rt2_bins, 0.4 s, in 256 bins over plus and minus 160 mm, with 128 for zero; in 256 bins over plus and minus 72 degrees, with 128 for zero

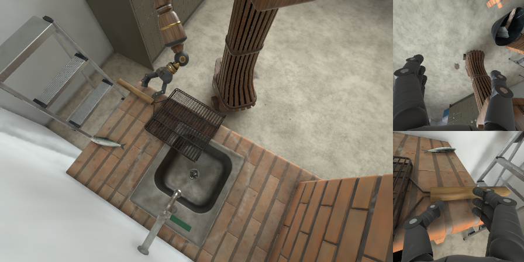R 246 -722 32, 34 -86 -38, -84 -46 28, 55, tips 0 -37 145, 23 36 146, 0 36 147, -23 36 146. L 435 370 471, 0 0 -100, 0 -100 0, 126, tips 0 76 145, 23 -74 147, 0 -74 147, -23 -74 147. Camera 813 -616 874, -31 9 -95, 25 97 0

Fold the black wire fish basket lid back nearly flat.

0 119 139 142 128 128 128 142 128 128 128 128 128 128 128 128 128 128 128 128 128 128 128 128 128 128 0 128 128 128 128 128 128 128 128 128 128 128 128
